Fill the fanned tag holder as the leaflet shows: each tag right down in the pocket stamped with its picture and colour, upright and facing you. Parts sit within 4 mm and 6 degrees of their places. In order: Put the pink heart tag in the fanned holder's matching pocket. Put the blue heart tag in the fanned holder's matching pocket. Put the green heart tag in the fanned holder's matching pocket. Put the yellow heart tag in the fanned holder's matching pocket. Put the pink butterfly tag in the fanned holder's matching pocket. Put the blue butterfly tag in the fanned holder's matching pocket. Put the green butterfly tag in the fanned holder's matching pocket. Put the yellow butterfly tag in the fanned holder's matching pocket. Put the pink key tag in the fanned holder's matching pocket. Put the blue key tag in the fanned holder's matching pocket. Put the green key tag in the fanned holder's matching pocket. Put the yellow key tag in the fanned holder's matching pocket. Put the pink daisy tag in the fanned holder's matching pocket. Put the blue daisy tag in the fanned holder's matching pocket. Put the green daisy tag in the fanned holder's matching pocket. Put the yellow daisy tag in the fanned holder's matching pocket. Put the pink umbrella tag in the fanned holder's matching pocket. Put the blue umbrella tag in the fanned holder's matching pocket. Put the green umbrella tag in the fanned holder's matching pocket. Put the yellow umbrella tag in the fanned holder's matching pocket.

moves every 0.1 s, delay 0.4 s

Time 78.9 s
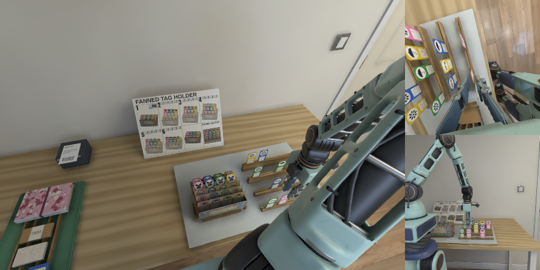C545 R580664341500600500526500404020e568518297 E485545

R497500515 B485500500
R497500514 B486500500
R497500512 B487500500
R497500511 B489500500
R497500509 B491500500
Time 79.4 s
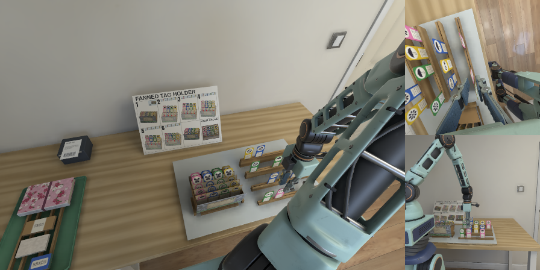C545 R578664349500600500526500403020e568520301 E485545

R498500508 B493500500
R499500505 B495500500
hold
hold
hold
